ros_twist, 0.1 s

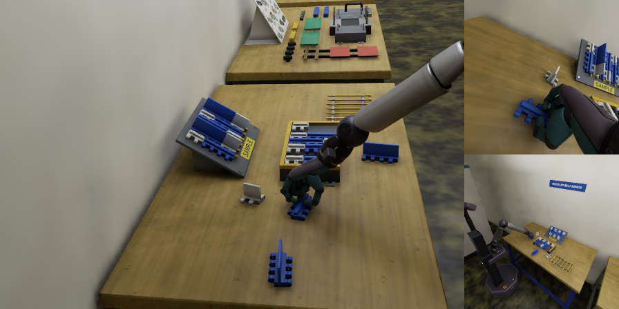R 571 -154 9, 5 20 -98, 97 -24 0, 7, tips 17 32 106, 18 63 108, 7 43 74, -10 40 66, -22 40 60. Base. Camera 471 1023 766, 20 -87 -45, -98 -18 -8

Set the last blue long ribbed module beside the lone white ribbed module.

twist: {linear: {x: 0.000, y: 0.000, z: 0.000}, angular: {x: 0.00, y: 0.00, z: 0.00}}
gripper: {position: 0.006}
thumb: {thumb_x: 0.001, thumb_y: 0.021, thumb_z: 0.000}
index: {index_x: 0.002, index_y: -0.024, index_z: 0.001}
middle: {middle_x: 0.000, middle_y: 0.000, middle_z: 0.000}
ring: {ring_x: 0.000, ring_y: 0.000, ring_z: 0.000}
little: {little_x: 0.000, little_y: 0.000, little_z: 0.000}
cmd_vel: {linear: {x: 0.000, y: 0.000}, angular: {z: 0.00}}
